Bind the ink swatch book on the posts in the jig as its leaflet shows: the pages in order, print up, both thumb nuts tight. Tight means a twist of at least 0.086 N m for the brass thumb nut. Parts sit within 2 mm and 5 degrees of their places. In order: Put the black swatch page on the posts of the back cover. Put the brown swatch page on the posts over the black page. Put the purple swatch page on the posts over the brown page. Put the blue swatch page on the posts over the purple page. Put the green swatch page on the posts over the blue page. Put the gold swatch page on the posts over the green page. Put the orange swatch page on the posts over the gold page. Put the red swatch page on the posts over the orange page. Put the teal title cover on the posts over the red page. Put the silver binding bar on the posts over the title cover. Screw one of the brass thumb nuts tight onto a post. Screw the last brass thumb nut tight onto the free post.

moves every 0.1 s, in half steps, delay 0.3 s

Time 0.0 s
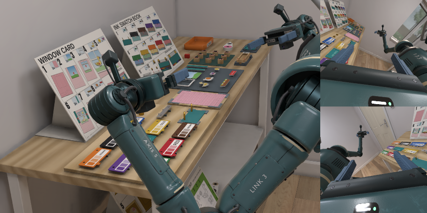C523 R575600606428507431436532570110e656645605 L498592504546508589585468459110e517642430

hold
B503498502
B511492507
B523485514
B534478520
B542473524
B547469527
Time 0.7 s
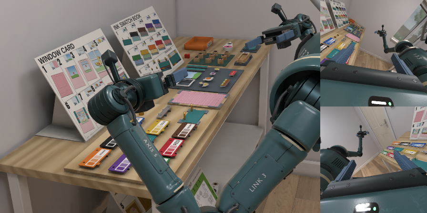C523 R572600608429507430435531569110e654645607 L497591505544508589586468460110e517642431

B549468529
B547469529
B542472526
B535477522
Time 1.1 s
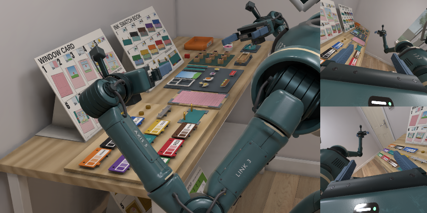C523 R555600625435507425430531564110e638645628 L487592517538508592589468467110e513642443

B527483516
B516490509
hold
hold
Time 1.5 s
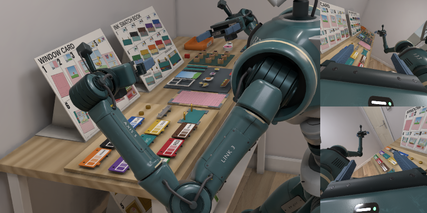C523 R536600640440507420425532558110e618645650 L477592526531508595591467473110e508642456

hold
hold
hold
hold
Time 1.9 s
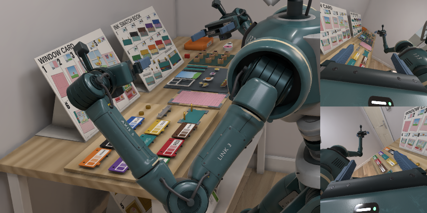C523 R534600641441507419425531558110e614645654 L476591527530508595591468474110e507642458

R493514487512496497470 L498500493
R484530475525490494500 L494500485
R480536467529488492500 L492500481
R480538467532488492500 L493500482
